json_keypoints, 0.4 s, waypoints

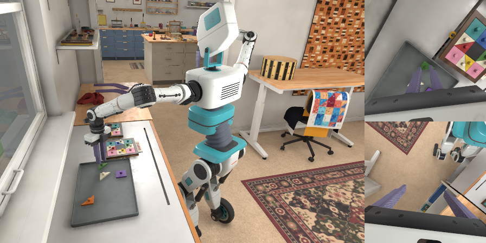R 390 -326 381, 0 0 -100, 0 100 0, 128. L 244 622 49, 0 0 -100, 28 -96 0, 25. Base. Camera -742 1094 786, 61 -66 -44, -71 -70 5
{"right": {"points": [390.4, -325.8, 500.9, 390.4, -399.7, 380.8, 390.4, -251.7, 380.9]}, "left": {"points": [244.2, 622.1, 169.0, 250.1, 600.9, 48.9, 237.4, 643.7, 49.0]}, "base": [0.0, 0.0, 0.000]}

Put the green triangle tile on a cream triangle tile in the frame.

{"right": {"points": [390.2, -325.4, 500.7, 390.2, -399.4, 380.7, 390.2, -251.4, 380.7]}, "left": {"points": [244.3, 622.0, 151.6, 250.1, 600.9, 31.6, 237.4, 643.6, 31.7]}, "base": [-0.1, -0.1, 0.000]}
